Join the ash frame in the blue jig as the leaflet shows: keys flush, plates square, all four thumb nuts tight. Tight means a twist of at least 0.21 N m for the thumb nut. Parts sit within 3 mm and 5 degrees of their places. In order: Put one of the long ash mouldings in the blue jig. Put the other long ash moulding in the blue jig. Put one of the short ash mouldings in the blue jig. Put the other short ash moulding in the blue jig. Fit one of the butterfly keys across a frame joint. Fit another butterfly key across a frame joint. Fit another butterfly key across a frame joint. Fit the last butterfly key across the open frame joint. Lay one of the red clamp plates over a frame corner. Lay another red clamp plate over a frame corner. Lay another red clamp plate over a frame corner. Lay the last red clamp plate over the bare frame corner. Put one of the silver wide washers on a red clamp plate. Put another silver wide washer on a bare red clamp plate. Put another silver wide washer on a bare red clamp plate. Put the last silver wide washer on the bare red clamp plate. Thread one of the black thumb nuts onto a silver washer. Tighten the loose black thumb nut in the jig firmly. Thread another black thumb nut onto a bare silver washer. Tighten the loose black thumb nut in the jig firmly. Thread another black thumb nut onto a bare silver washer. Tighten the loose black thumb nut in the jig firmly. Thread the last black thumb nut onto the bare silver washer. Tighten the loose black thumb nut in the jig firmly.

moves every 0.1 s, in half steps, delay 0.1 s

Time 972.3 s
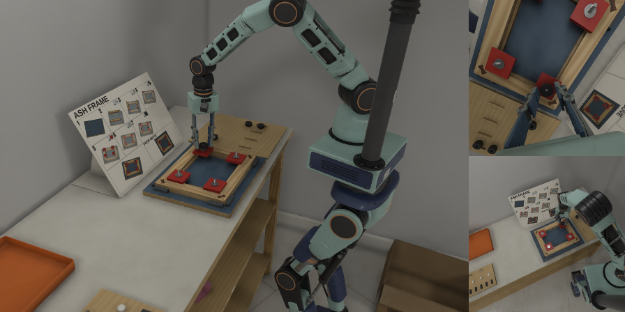C530 R478672573500600500417500444038e537546540

R501500502500382500500
R501500502500384500500
R500500500500382500500
R500500500500382500500
R501500502500386500500e507494532
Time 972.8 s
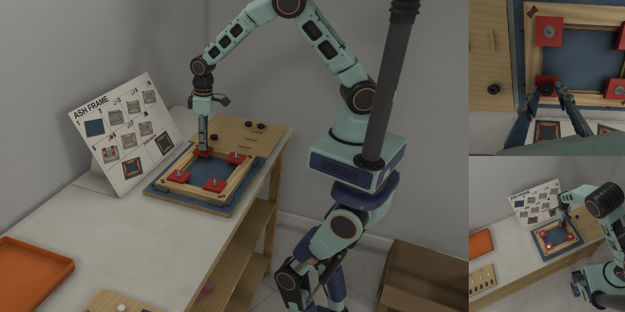C530 R478672573500600500516500401038e540543551

R501500502500386500500
R502500499500384500500
R500502500500382500500
R500500500500384500500
R500500500500384500500
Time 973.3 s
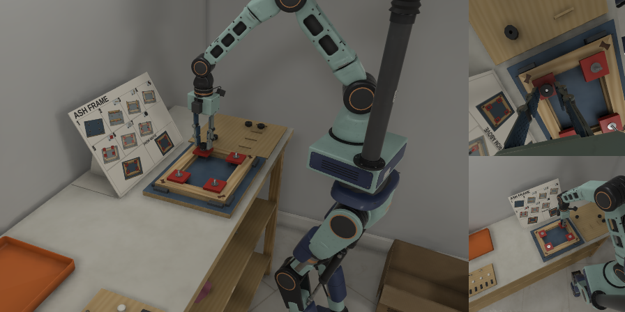C530 R478672573500600499596500471038e542542561

R501500502500384500500e506502530
R501502502500384500500
R500502500500384500500
R500500500500394500500
R500500500500434500500
